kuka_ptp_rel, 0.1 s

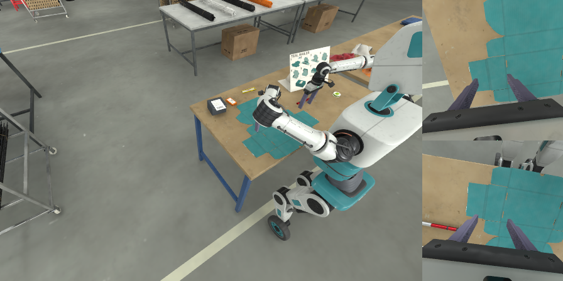R joints 110 46 -112 108 -77 79 58, 437 -203 925, -1 2 -100, 0 100 2, 84. L joints 121 39 -125 107 -69 69 56, 439 188 924, -1 -3 -100, -1 -100 3, 84. Torso joints 336. Base. Camera -32 857 1721, 53 -33 -78, -53 -85 -1

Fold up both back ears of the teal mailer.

R: PTP_REL {A1 -1.77, A2 -1.48, A3 -0.79, A4 -3.97, A5 -0.18, A6 -1.72, A7 -2.28}
R: GRIP(65.8)
L: PTP_REL {A1 -2.39, A2 -1.95, A3 -0.48, A4 -4.28, A5 0.31, A6 -1.46, A7 -2.29}
L: GRIP(70.0)
